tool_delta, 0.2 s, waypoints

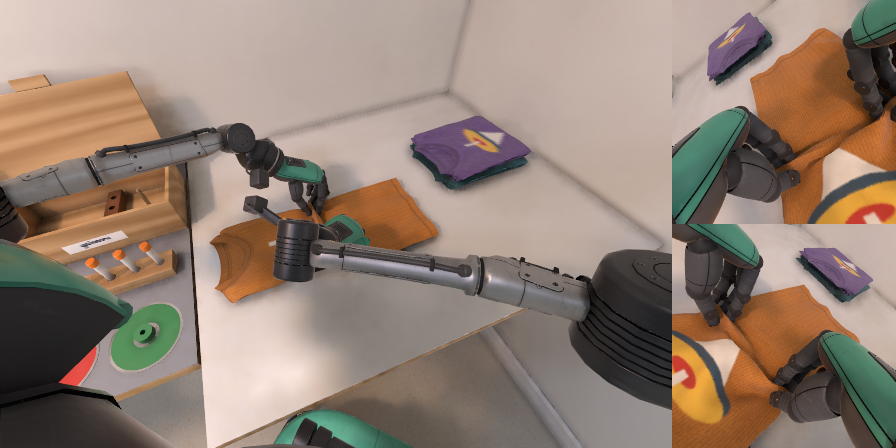R -29 463 317, -12 98 16, 65 -5 76, 2, tips 15 38 125, 21 54 127, 4 55 125, -12 48 122, -28 50 109. L -74 463 434, 6 99 -8, -93 3 -36, 3, tips 16 -34 125, 22 -53 126, 4 -52 126, -12 -47 122, -28 -49 109. Base. Head 24 43. Camera 481, -4 77 64, 100 5 0

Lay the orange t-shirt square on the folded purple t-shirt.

R499500504501500500498t502521492i499487495m500496499r500500499l500500500 L499501504500500500497t502477492i498512495m500507497r500500500l500500500 B500500500 E500500
